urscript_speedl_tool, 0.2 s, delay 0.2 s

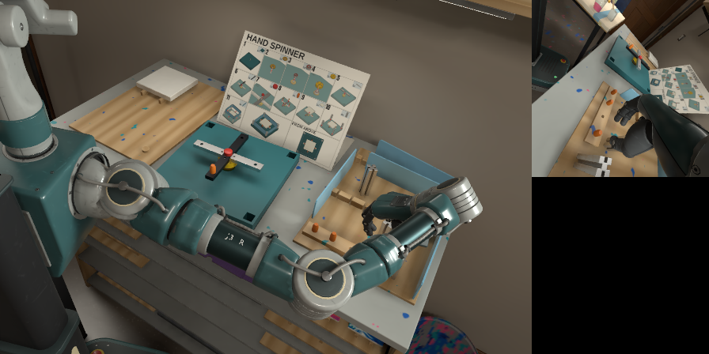R 329 743 625, 8 99 11, -80 0 60, 26, tips 15 26 124, 24 67 125, 7 67 125, -10 40 66, -21 39 60. Base. Camera 1708, 6 68 73, 100 -9 0

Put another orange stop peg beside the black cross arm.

speedl(in_tool([0.009, 0.000, 0.065, -0.02, 0.01, -0.02]), a=5)
rq_move(188)
set_thumb([0.000, 0.000, 0.000])
set_index([0.000, 0.000, 0.000])
set_middle([0.000, 0.000, 0.000])
set_ring([0.000, 0.000, 0.000])
set_little([0.000, 0.000, 0.000])
set_base([0.000, 0.000, 0.00])
